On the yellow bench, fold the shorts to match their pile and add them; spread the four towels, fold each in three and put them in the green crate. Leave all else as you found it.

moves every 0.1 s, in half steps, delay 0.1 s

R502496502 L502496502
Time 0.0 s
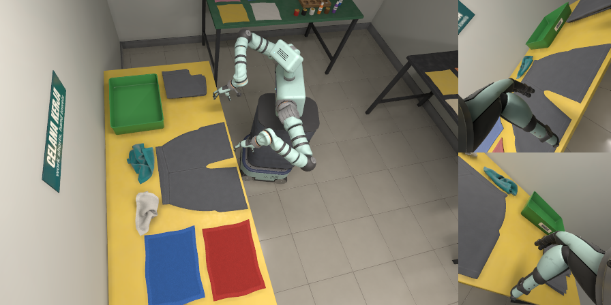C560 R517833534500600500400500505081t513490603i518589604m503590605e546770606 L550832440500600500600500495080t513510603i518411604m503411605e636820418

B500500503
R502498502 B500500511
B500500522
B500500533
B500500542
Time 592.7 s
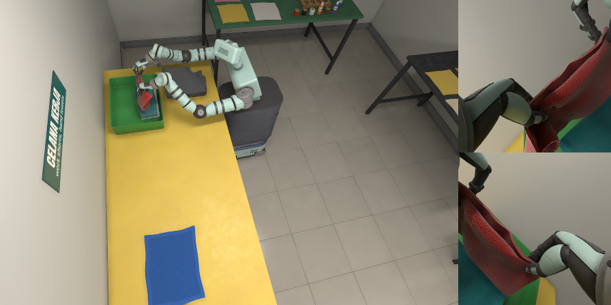C560 R379836578471593478412465467003t508529605i517542605m503546606e450847642 L390837537463593493591538517004t515476605i514459605m503460605e485845516

hold
hold
hold
hold
hold
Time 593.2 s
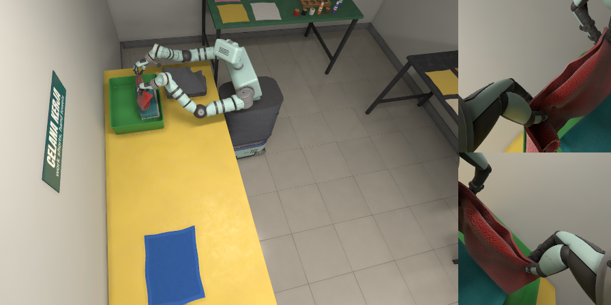C560 R379837578472593478412466467003t508529605i517542605m503546606e450847642 L390837537463593493591538517004t515476605i514459605m503460605e485845516

hold
hold
hold
hold
hold
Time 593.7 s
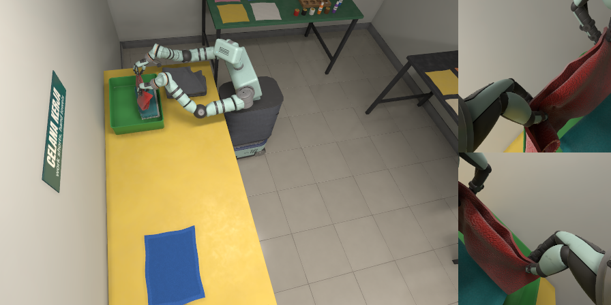C560 R379837578472593478412465467003t508529605i517542605m503546606e450848642 L390837537463593493591538517004t515476605i514459605m503460605e485845516

Re498488511
Re493472530
R502496502e492460538
Re496456535
Re499454531
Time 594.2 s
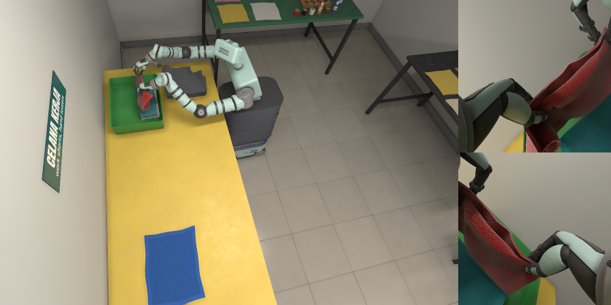C560 R379837578471593478412465467003t508529605i517542605m503546606e449842647 L390838537463593493591538517004t515476605i514459605m503460605e485845516

R504496501e500450524
Re503456520
hold
R502498502
hold
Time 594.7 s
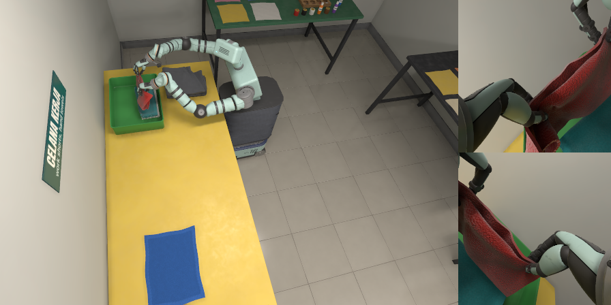C560 R379837578471593478412465467003t508529605i517542605m503546606e449831655 L390837537463593493591538517004t515476605i514459605m503460605e485845516

hold
hold
hold
R498496500500502502500 L498498498500506502500
R492498499499502504500 L491498497500512502500
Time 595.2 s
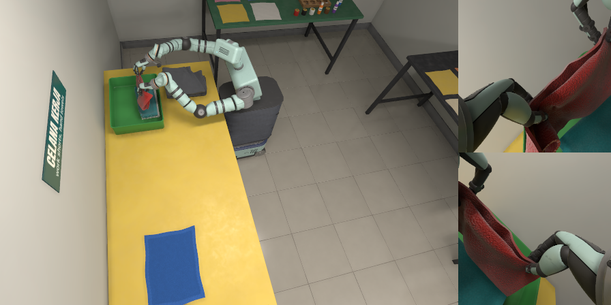C560 R379837578472593478412465467003t508529605i517542605m503546606e449831655 L390837537463593493591538517004t515476605i514459605m503460605e485845516

R485500496499502506500 L483498497501520504500
R479500497499502508500 L477498498501526506500
R477498498499502508500 L477498496501528506500
R477498498499502508500 L477498496499530506500
R477498498499504508500 L477498496499530506500
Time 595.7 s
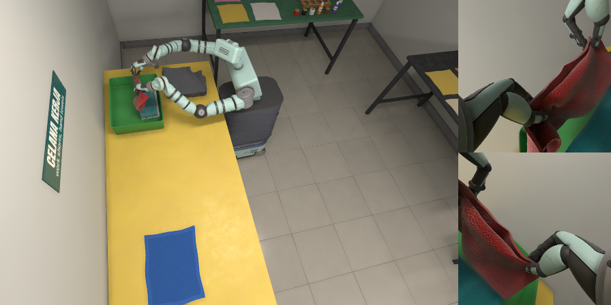C560 R373838577466591478414461469003t508529605i517542605m503546606e449832652 L384838536459591502591541499004t515476605i514459605m503460604e485844515

R479500497499504508500 L477498496501528506500
R484500499499502508500 L481498497501522506500
R490498500 L490496500501516506500
R498498500 L498496500
R502496500500502502500
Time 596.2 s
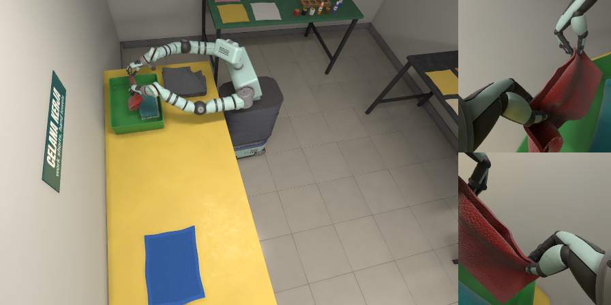C560 R367838576460589479416455471003t508529605i517542605m503546606e449832648 L378838535457589512586545478003t516476605i514459605m503460604e484839518

hold
L506498501
hold
hold
hold
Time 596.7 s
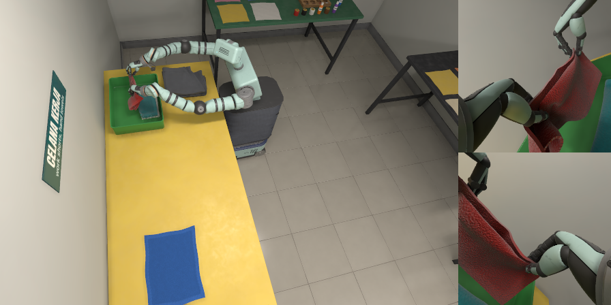C560 R367838576459589479416454471003t508529605i517542605m503546606e449832648 L378838535456589512586546477003t516476605i514459605m503460604e484839518

hold
R500502502 L502502500
R496508501 L498508498498500500500
R492516499 L494514499
R490520500498498500500 L494520499
